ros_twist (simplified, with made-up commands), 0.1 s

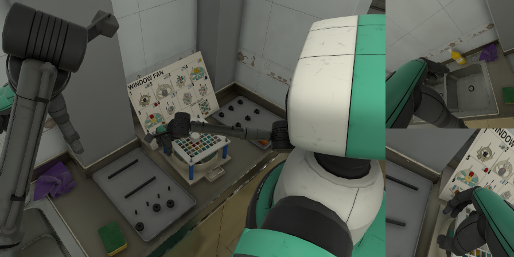R 502 -237 926, 1 1 -100, 85 -53 0, 39, tips 14 20 124, 24 74 125, 6 74 125, -10 41 66, -21 39 60. L 424 173 1387, 0 0 -100, -100 0 0, 96, tips 15 12 123, 21 -106 124, 4 -106 125, -13 -107 122, -28 -104 102. Base. Camera 59 356 1719, 35 -64 -69, -87 -49 1

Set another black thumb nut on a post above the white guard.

right_twist: {linear: {x: -0.045, y: 0.062, z: -0.033}, angular: {x: 0.04, y: -0.08, z: 0.72}}
right_gripper: {position: 0.039}
right_thumb: {thumb_x: 0.000, thumb_y: 0.000, thumb_z: 0.000}
right_index: {index_x: 0.000, index_y: 0.000, index_z: 0.000}
right_middle: {middle_x: 0.000, middle_y: 0.000, middle_z: 0.000}
right_ring: {ring_x: 0.000, ring_y: 0.000, ring_z: 0.000}
right_little: {little_x: 0.000, little_y: 0.000, little_z: 0.000}
left_twist: {linear: {x: 0.000, y: 0.000, z: 0.000}, angular: {x: 0.00, y: 0.00, z: 0.00}}
left_gripper: {position: 0.096}
left_thumb: {thumb_x: 0.000, thumb_y: 0.000, thumb_z: 0.000}
left_index: {index_x: 0.000, index_y: 0.000, index_z: 0.000}
left_middle: {middle_x: 0.000, middle_y: 0.000, middle_z: 0.000}
left_ring: {ring_x: 0.000, ring_y: 0.000, ring_z: 0.000}
left_little: {little_x: 0.000, little_y: 0.000, little_z: 0.000}
cmd_vel: {linear: {x: 0.000, y: 0.000}, angular: {z: 0.00}}
